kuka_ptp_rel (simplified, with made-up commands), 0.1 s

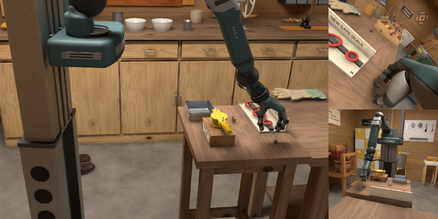R joints -6 73 83 -13 0, 685 84 66, 1 0 -100, 99 11 1, 42, tips 15 18 124, 22 76 125, 4 75 125. Torso joints 857. Base. Camera 309 -1074 667, -1 91 -42, 100 2 3

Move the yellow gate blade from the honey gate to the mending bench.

PTP_REL {A1 -0.04, A2 -3.15, A3 5.71, A4 -2.55, A5 0.04}
